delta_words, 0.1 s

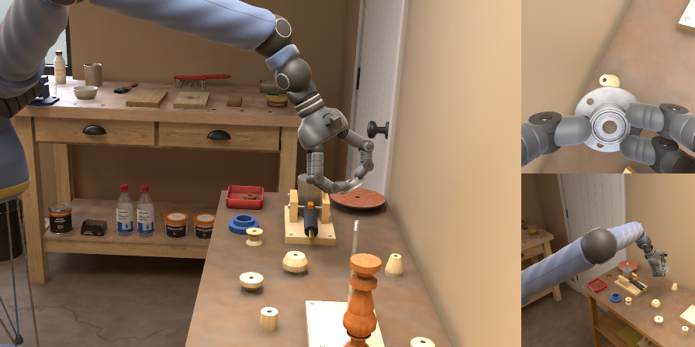R 212 452 1280, 51 84 -18, -82 42 -40, 25, tips 0 -25 158, 15 24 160, -15 21 160. Base. Camera 1504, 1 32 95, 100 -4 0

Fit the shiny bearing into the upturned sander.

R left 16 up 20 away 50 tipnear 1 ccw 5 tipleft 3 close 15t500510497i500490495m500491496 B500500500
